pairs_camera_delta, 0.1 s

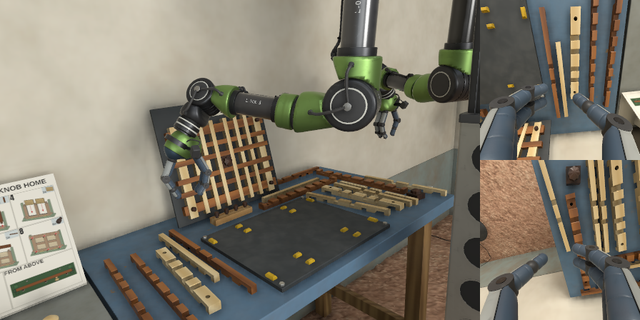R 576 -105 1357, 8 96 25, -87 19 -46, 37, tips 0 -27 145, 12 27 147, -12 27 147. L -129 77 872, 8 96 25, -90 18 -40, 38, tips 0 28 145, 12 -26 146, -12 -27 146. Base. Camera 494, -8 -96 -25

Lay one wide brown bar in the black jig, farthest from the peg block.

R: position x=-1 y=+0 z=+0 rotation rx=+0.0 ry=+0.0 rz=-0.1 thumb thumb_x=+0 thumb_y=+0 thumb_z=+0 index index_x=+0 index_y=+0 index_z=+0 middle middle_x=+0 middle_y=+0 middle_z=+0 | L: position x=-1 y=+1 z=+1 rotation rx=+0.0 ry=+0.0 rz=-0.1 grip=+1 thumb thumb_x=+0 thumb_y=+0 thumb_z=+0 index index_x=+0 index_y=+0 index_z=+0 middle middle_x=+0 middle_y=+0 middle_z=+0 | base forward=+23 left=+0 turn_left=+5.1
